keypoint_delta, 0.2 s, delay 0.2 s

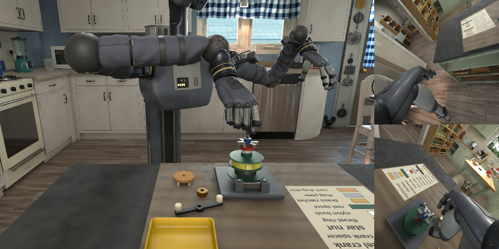R 133 192 580, 5 100 2, 37 0 -93, 16, tips 17 25 106, 17 69 107, 6 43 74, -10 40 66, -22 39 60. L 498 133 1004, 0 100 0, -51 0 86, 96, tips 15 12 123, 21 -106 124, 4 -106 125, -13 -107 122, -28 -104 102. Base. Camera 344, 0 28 96, 100 0 0

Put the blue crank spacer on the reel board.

R516495514505500499502500507t500500500i500500500m500501500r500500500l500500500 L500499500 B500500500
